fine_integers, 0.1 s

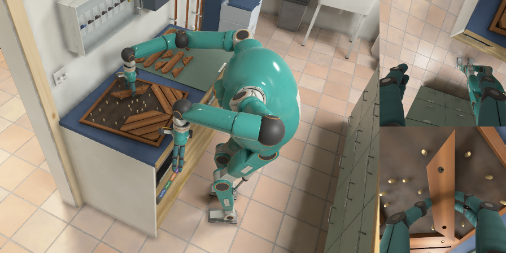R 628 -120 55, 1 -2 -100, 53 -85 2, 38, tips 0 -28 145, 12 28 146, -12 28 146. L 301 414 225, 0 -1 -100, 0 -100 1, 126, tips 0 75 145, 12 -74 147, -12 -74 147. Base. Camera 238 1226 1209, 3 -70 -71, -99 -10 6
62815,-11978,5451,29975,8569,91,3831,0,-2772,14495,1152,2766,14625,-1151,2772,14645,30091,41438,22459,31355,-13,21,12610,0,7514,14545,1152,-7404,14656,-1151,-7404,14655,0,0,0

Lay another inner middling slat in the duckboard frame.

62887,-12109,5349,29968,8618,124,2383,0,-891,13875,1152,1289,14242,-1152,1252,14256,30093,41462,22450,31352,-9,22,12610,0,7514,14545,1151,-7404,14656,-1151,-7404,14655,2,7,0
